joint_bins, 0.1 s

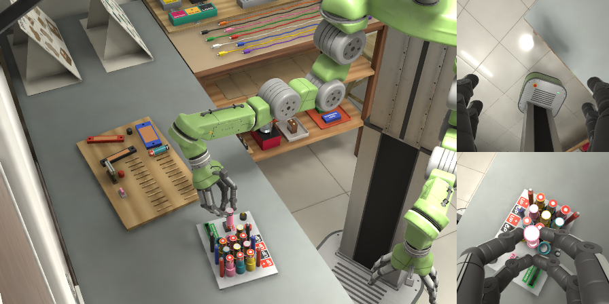R joints 18 14 77 12 86 -140 48, 579 -223 164, 3 53 -85, 100 -5 0, 15, tips 19 -16 147, 18 15 147, -18 5 144, -18 -7 144. L joints 11 -16 94 38 112 157 -151, 491 274 160, 0 0 -100, 31 -95 0, 126, tips 18 74 147, 18 -74 147, -18 -74 147, -18 74 147. Torso joints 796. Base. Camera 1392 463 1415, -55 -46 -70, -63 78 -1

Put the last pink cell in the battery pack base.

129 123 128 133 125 134 126 0 128 128 128 128 128 128 128 128 128 128 128 128 128 128 128 128 128 128 128 255 128 128 128 128 128 128 128 128 128 128 128 128 128 128 128 128
